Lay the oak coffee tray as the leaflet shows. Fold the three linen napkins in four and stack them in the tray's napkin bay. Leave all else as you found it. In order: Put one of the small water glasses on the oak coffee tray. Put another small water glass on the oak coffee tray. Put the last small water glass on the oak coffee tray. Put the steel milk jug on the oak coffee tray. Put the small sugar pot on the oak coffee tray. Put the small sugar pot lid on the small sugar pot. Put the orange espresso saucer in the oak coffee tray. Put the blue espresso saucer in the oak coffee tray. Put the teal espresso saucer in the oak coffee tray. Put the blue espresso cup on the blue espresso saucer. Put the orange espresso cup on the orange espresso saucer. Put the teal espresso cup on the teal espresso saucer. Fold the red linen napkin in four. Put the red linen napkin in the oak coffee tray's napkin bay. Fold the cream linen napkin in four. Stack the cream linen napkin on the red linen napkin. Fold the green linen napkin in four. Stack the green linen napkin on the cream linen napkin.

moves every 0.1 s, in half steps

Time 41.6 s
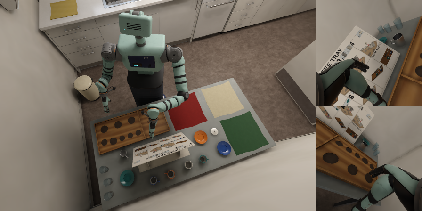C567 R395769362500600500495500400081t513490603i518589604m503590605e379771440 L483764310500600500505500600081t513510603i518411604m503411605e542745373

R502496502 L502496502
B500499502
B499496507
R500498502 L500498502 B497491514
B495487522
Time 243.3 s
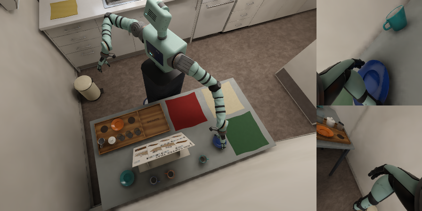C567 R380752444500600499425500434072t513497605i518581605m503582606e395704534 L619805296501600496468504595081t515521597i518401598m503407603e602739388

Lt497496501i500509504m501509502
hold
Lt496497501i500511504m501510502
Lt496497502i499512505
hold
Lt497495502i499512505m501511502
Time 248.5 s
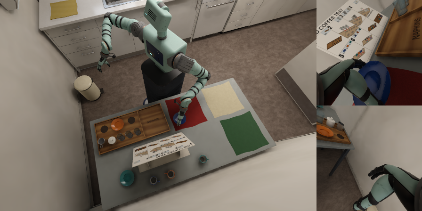C567 R380752444500600499425500434072t513497605i518581605m503582606e395704534 L537794343500600500522500598081t515520598i518404599m504409604e591753421

L433492512500512502500
L435492512500512502500
L436494514502510500500
L434496516502510500500
L433496518500510500500
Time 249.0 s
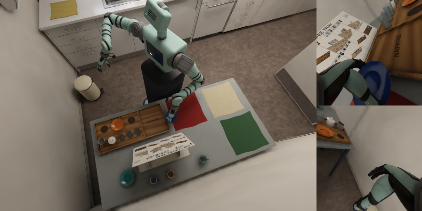C567 R380752444500600499425500434072t513497605i518581605m503582606e395704534 L519793347500600500532500595081t515520598i518404599m504409604e581762417

L437496519500510500500
L439496519500510502500
L439496519500510502500e466518483
L439496521502510500500e476514467
L439496521502510500500e469516470
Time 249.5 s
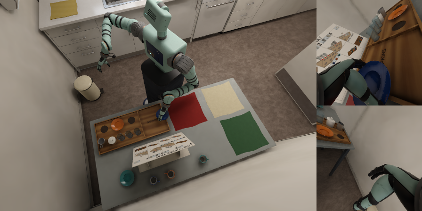C567 R380752444500600499425500434072t513497605i518581605m503582606e395704534 L501793352500600500541500591081t515520598i518404599m504409604e571768412

L437496519500510502500t496496501m501512502e461518480
L444496518500510502500e468514476
L452496515502508500500e477508469
L463496513502506500500e478506477
L470496510500506500500e478506488
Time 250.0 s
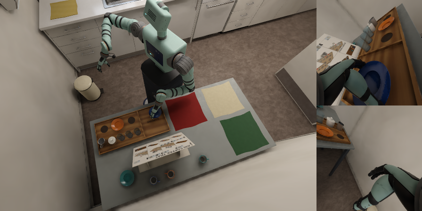C567 R380752444500600499425500434072t513497605i518581605m503582606e395704534 L486793357500600500548500588081t514520598i518404599m504409604e562771406

L476496508e484506489
L482496507500502502500e492502486
hold
hold
hold
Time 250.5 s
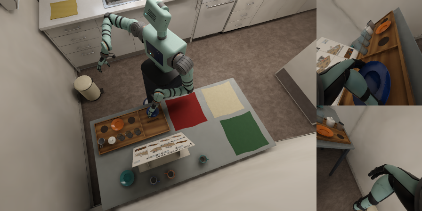C567 R380752444500600499425500434072t513497605i518581605m503582606e395704534 L482793358500600500549500587081t514520598i518404599m504409604e560772404

hold
hold
L502498498
Li499514505
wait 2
B502499500
B509496500
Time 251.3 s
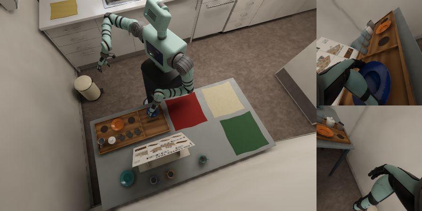C567 R380752444500600499425500434072t513497605i518581605m503582606e394704534 L482793358500600500549500587081t514520598i519404599m504409604e560772403

B519492500
B528488500
B537484500
B545481500
B551478500
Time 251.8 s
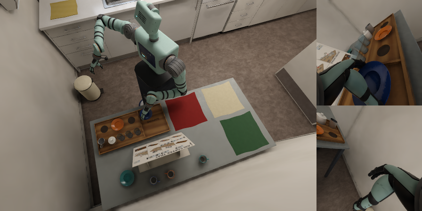C567 R363752438500600499425500434072t513497605i518581605m503582606e377704528 L464793352499600500549500587081t514520598i519404599m504409604e542772397

B556476500
B559475500
B560474500
B560474500
B558475501
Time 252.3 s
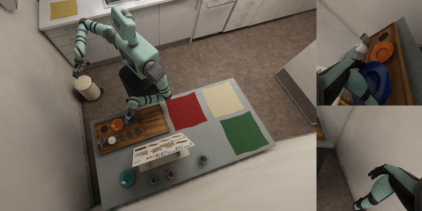C567 R329752427500600499425500434072t513497605i518581605m503582606e343704517 L430793341500600500549500587081t514520598i519404599m504409604e508772387

B554477501
L506496501 B549479500
B543482500
B535485500
B526489500
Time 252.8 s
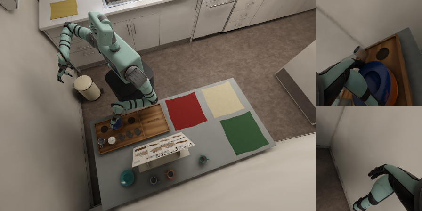C567 R301752418501600499425500434072t513497605i518581605m503582606e317704509 L403793333500600500549500587081t514520598i519404599m504409604e482772379

B516493500
hold
hold
hold
hold
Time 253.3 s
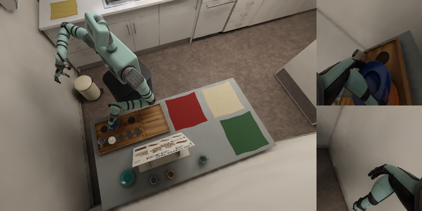C567 R299752417500600499425500434072t513497605i518581605m503582606e312704508 L400793332499600500549500587081t514520598i519404599m504409604e478771377

hold
hold
hold
hold
hold
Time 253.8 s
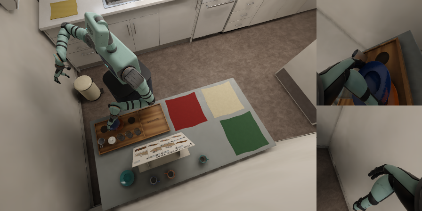C567 R298752417500600499425500434072t513497605i518581605m503582606e312704507 L400793331500600500549500587081t514520598i519404599m504409604e478772377

L498496498
L491498496
L483498495e482504486
L475498491e479504474
L470498488502500500500e474502465
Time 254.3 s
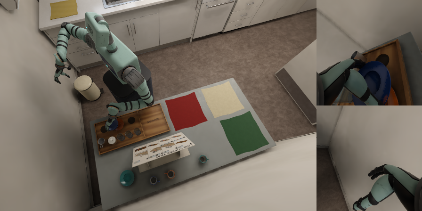C567 R298752417500600499425500434072t513497605i518581605m503582606e312704507 L396793330500600500549500587081t514520598i519404599m504409604e474773374

L466498485e467502469
L464498485e461504478
L464498487500500498500e461504482
L463498489e465500471
L464498487502500500500e473496460
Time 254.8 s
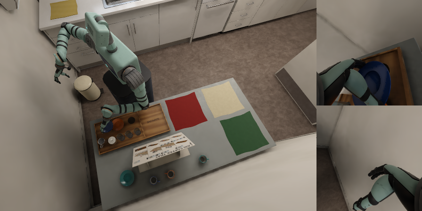C567 R298752417500600499425500434072t513497605i518581605m503582606e312704507 L385793326501600501549498587081t514520598i519404599m504409604e464773366

L468504488e476496467
L472508489
L481512492
L489516496
L494516497
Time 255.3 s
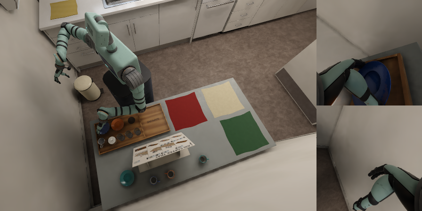C567 R298752417500600499425500434072t513497605i518581605m503582606e312704507 L378797324501600502549498587081t514520598i519404599m504409604e459772361

L498510498
L500502500
hold
hold
L502498500
L502500500505500505500
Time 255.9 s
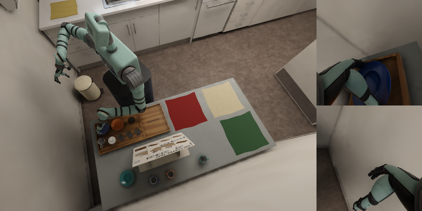C567 R298752417500600499425500434072t513497605i518581605m503582606e312704507 L377799324501600502549498587081t514520598i519404599m504409604e459772360

L502500500509500508500
L502502500
L502504500502500502500
L502504500
L502502500
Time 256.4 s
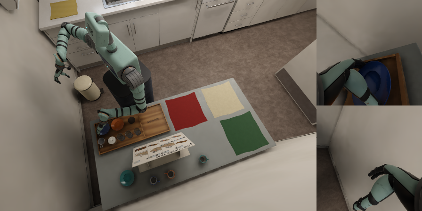C567 R298752417500600499425500434072t513497605i518581605m503582606e312704507 L377800324497600506549496587081t514520598i519404599m504409604e460772360

L504504501m501510502
L504506501
L502496500
hold
Li498515504m501512502
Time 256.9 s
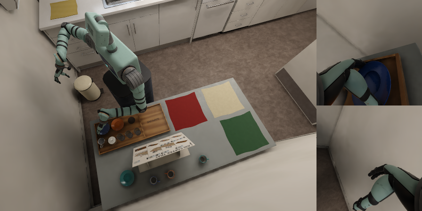C567 R298752417500600499425500434072t513497605i518581605m503582606e312704507 L377800324497600506549497587081t514520598i519404599m504409604e460772360

hold
hold
hold
hold
L504500503498500502500
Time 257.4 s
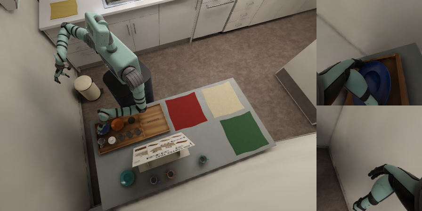C567 R298752417500600499425500434072t513497605i518581605m503582606e312704507 L377800324497600506549496587081t514520598i519404599m504409604e460772360

L504502503495500503500
L504502503495500505500
L502502500495500503500
L502502500495500503500
L502502500495500503500
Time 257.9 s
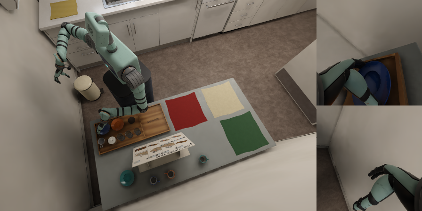C567 R298752417500600499425500434072t513497605i518581605m503582606e312704507 L377801324494600501549503587081t514520598i519404599m504409604e463772361

L504502501495500503500
hold
L502500500
L502500500500500500500
Lt498496502i498513505m501510503
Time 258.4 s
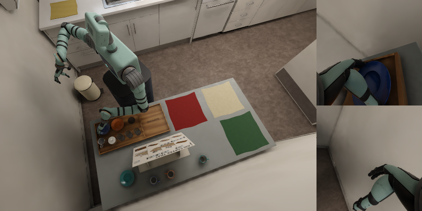C567 R298752417500600499425500434072t513497605i518581605m503582606e312704507 L377802324492600498549506587081t514520598i519405599m504409604e464772361

hold
Lt501497502i499507503m500506502
Lt500499501i500501500m500500499
Lt499499500i500498499m500498499
Lt500500499i500498498m500497498
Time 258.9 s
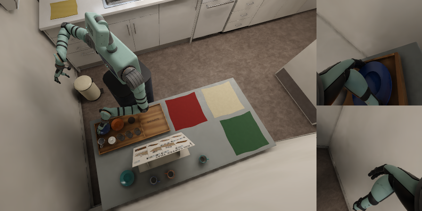C567 R298752417500600499425500434072t513497605i518581605m503582606e312704507 L377802324492600498549506587081t514523598i519403599m504409604e464772361

Lt499501499i500498498m500498499
Lt502502498i500498498m500497498
Lt497506495i500490494m500491494
Lt498509490i499490493m500482487
Lt498507492i499491494
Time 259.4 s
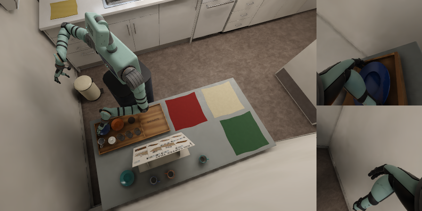C567 R298752417500600499425500434072t513497605i518581605m503582606e312704507 L377802324492600498549505587081t513528593i519395593m503399598e464772361

Lt500503496m500490493
Lm500497498
hold
hold
hold
L502482500500498500500
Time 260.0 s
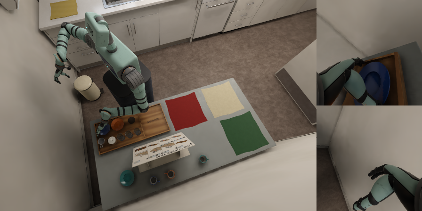C567 R298752417500600499425500434072t513497605i518581605m503582606e312704507 L377801324493600498549505587081t513531589i518390590m503389591e464772361

L502462500498496498500
L502442500499494496500
L502430500499492494500e465502502
L505424495499490494500e465496481
L509426485499486496500e464494475
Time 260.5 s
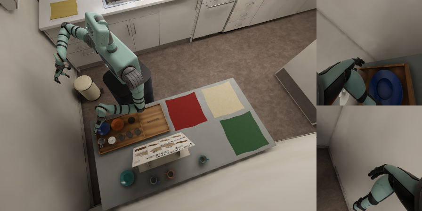C567 R298752417500600499425500434072t513497605i518581605m503582606e312704507 L378785323497600497542504590081t513531589i518390590m503389591e457772361

L518444469499480496500e471492470
L527462452499474496500e480494478
L534474441500468500500e485494483
L539482436500466500500e489494484
L541486433498470500500e493494482
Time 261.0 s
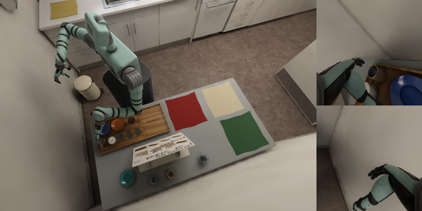C567 R298752417500600499425500434072t513497605i518581605m503582606e312704507 L386777309499600496517504599081t513531589i518390590m503389591e452771355

L542490431498472500500e497494481
L547496425498472500500e503492476
L549498422500474500500e508488469
L550500420500476500500
L552500420498478500500
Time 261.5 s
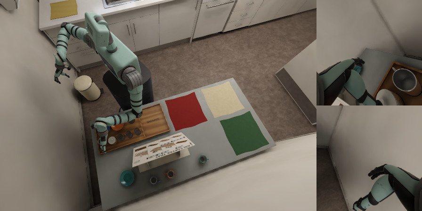C567 R298752417500600499425500434072t513497605i518581605m503582606e312704507 L398776287500600497492503600081t513531589i518390590m503389591e452768348

L552500420498478500500
L550500420498476500500e512480459
L549502422498478500500e514478456
L551504422498480500500e516476458
L551512424498484500500e522474461
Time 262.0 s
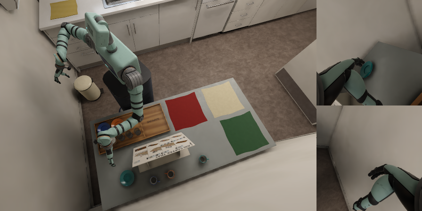C567 R298752417500600499425500434072t513497605i518581605m503582606e312704507 L412778265501600497472504596081t513531589i518390590m503389591e456763338

L551518426498488500500e526472462
L551524426498490500500e527472462
L551526426498492500500e524470462
L551526426498492500500e519468463
L551526426498492502500
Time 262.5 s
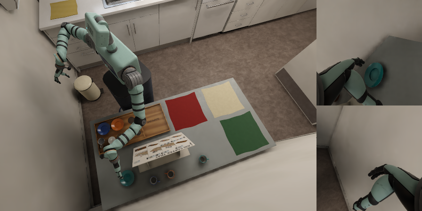C567 R298752417500600499425500434072t513497605i518581605m503582606e312704507 L425785244502600497463504593081t513531589i518390590m503389591e462754327

L550528430498492502500
L545530435498494500500
L536536450498496500500
L525538466
L516534483
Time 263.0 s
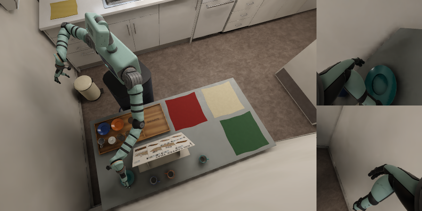C567 R298752417500600499425500434072t513497605i518581605m503582606e312704507 L434796230502600497458504591081t513531589i518390590m503389591e460746319

L510526492498500500500
L505514497
hold
hold
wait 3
L499496504
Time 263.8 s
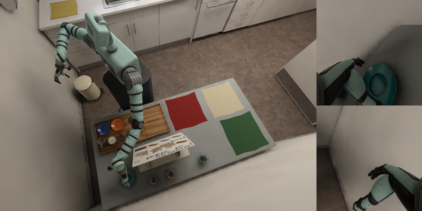C567 R298752417500600499425500434072t513497605i518581605m503582606e312704507 L435799229502600496458504591081t513531589i518390590m503389591e459746319

hold
hold
hold
L500500502
L500504502
L500508502
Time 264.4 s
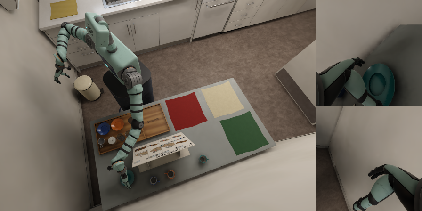C567 R298752417500600499425500434072t513497605i518581605m503582606e312704507 L435800230502600496458504591081t513531589i518390590m503389591e459746319

L500512502
L500514502
L502514502
L500512502
L500510502
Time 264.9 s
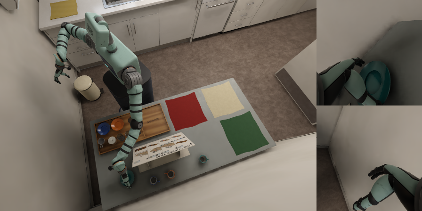C567 R298752417500600499425500434072t513497605i518581605m503582606e312704507 L435804230502600496458504591081t513531589i518390590m503389591e457746319

L500506502
L500504502
hold
hold
Li500503502m500503502
Li500505504m500505504
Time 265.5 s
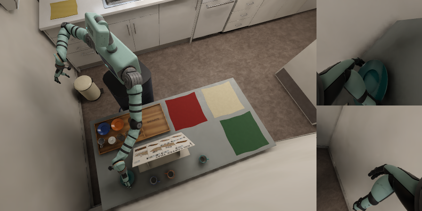C567 R298752417500600499425500434072t513497605i518581605m503582606e312704507 L434806230502600496458504591081t513531589i518391590m503389591e456746318

Lm500505504
Li500504503m500505504
Li500504504m500505504
Li500504503m500505503
Li500505503m500505503
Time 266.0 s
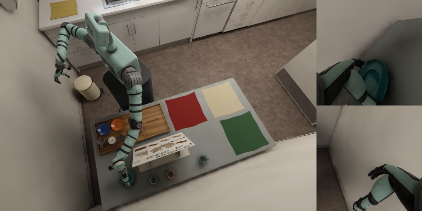C567 R298752417500600499425500434072t513497605i518581605m503582606e312704507 L434806230502600496458504591081t513531589i518397596m503397597e456746318

Li500501500m500505503
Lm500504503
Lm500504503
Lm500500501
Lt500495504i500504502m500501500
Lt500491507i500508504m500503500
Lt500487509i500511505m500506501
hold
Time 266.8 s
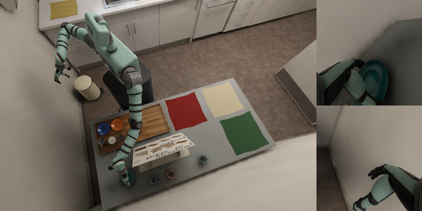C567 R298752417500600499425500434072t513497605i518581605m503582606e312704507 L434805230502600496458504591081t513527593i518399596m504403600e456746318

Lt500490506i499512505m500507502
Li499512505m500507502
hold
Lt499493503
Lt499491505i500513506m500508503
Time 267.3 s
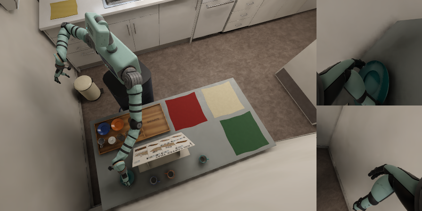C567 R298752417500600499425500434072t513497605i518581605m503582606e312704507 L434805230502600496458504591081t513522596i517402598m503406601e456746318

hold
Lt499494503i500515506m500508503
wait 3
Lt497495501i500516505
hold
hold
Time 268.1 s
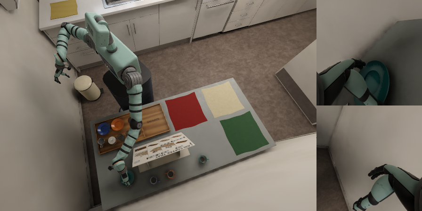C567 R298752417500600499425500434072t513497605i518581605m503582606e312704507 L434805230502600496458505591081t513518598i518402599m503406603e456746319

Li500515505m500509502
hold
hold
Lt498497501i500517506m500510502
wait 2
L502500500
L502500500502500502500
L502498500
L502496500
L502494500i500518506m501511502
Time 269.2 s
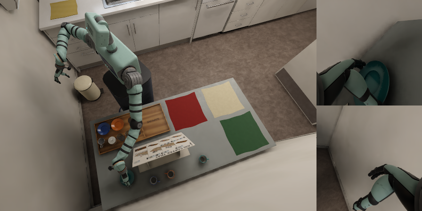C567 R298752417500600499425500434072t513497605i518581605m503582606e312704507 L434805230501600496458504591081t513518598i518402599m503407603e456746319

L502492502
L502490502
L499488504
L497486507
L496486511
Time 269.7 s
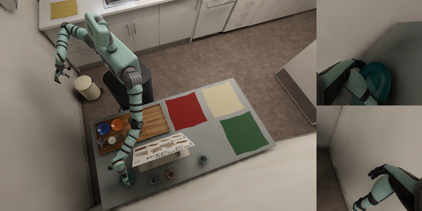C567 R298752417500600499425500434072t513497605i518581605m503582606e312704507 L434803230501600496458504591081t513518598i519403599m504407603e457746319

L493484513
L488486518500502500500
L483488523500504500500
L482490529500506500500
L480492533500506500500e512514514
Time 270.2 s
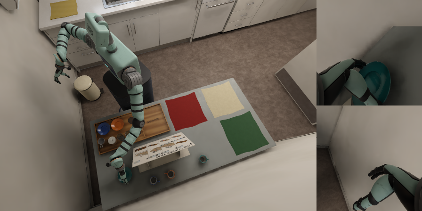C567 R298752417500600499425500434072t513497605i518581605m503582606e312704507 L430800235501600496461504592081t513518598i519403599m504407603e460750323

L477494536502506500500
L475492536502506500500
L477494534500506500500
L477494534500506500500
L477494536500506500500
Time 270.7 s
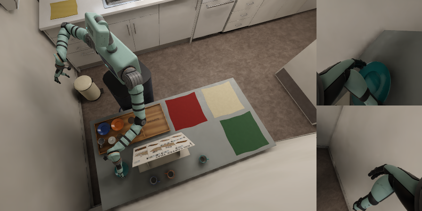C567 R298752417500600499425500434072t513497605i518581605m503582606e312704507 L423800245501600496466504594081t513518598i519403599m504407603e462755328

L477494536500506500500
L477494536502506500500
L477494534502506500500
L480496531500506500500
L483496527500506500500
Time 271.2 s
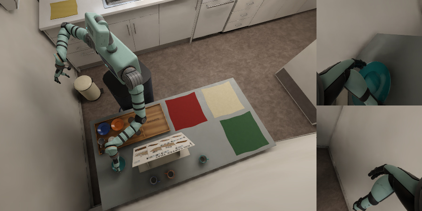C567 R298752417500600499425500434072t513497605i518581605m503582606e312704507 L417799254501600496472504596081t513518598i519403599m504407603e462759333

L485496524
L488494518500504500500e501502504
L491494515e504500501
L494496511
hold
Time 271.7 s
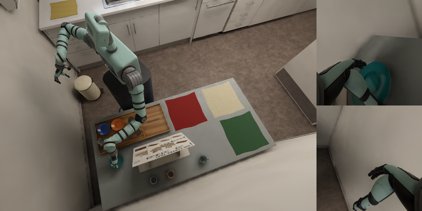C567 R298752417500600499425500434072t513497605i518581605m503582606e312704507 L413798259501600496475504597081t513518598i519403599m504407603e462760335

Lt499497501i498518505m499511502
L502496502
hold
R502496502
R502488502e500490500 L500486500e483502513
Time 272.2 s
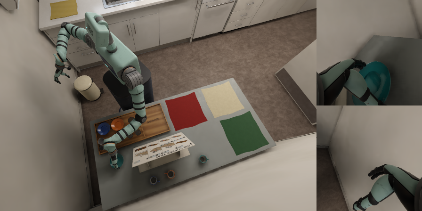C567 R298752417500600499425500434072t513497605i518581605m503582606e312704508 L413798259501600496475504597081t515519598i517403599m503407603e462761335

R502472500e500472500 L500470500e466494530
R502456502e502458500 L502456502t496496501i500517505m501510502e457480535
R504448503e502452500 L502448502e455472534
R504450503e500454498 L502450502e458470529
R502456500e500460498 L502458502e465468524
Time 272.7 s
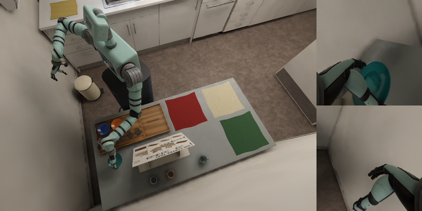C567 R298741417500600499425500434072t513497605i518581605m503582606e313692508 L413787259500600497475503597081t514519598i518403599m504407603e451756343

R502464500e500466498 L500464500e470466521
R502464500e500464498 L500464500e465464522
R502468500e500466498 L502470502e463462524
Re500480498 L502484502e465470522
Le477488514
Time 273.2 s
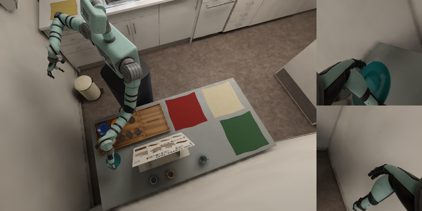C567 R298733417500600499425500434072t513497605i518581605m503582606e313683507 L413779259501600497475503597081t514519598i518403599m504407603e441746349

hold
R502496500
hold
hold
L499494506500502500500
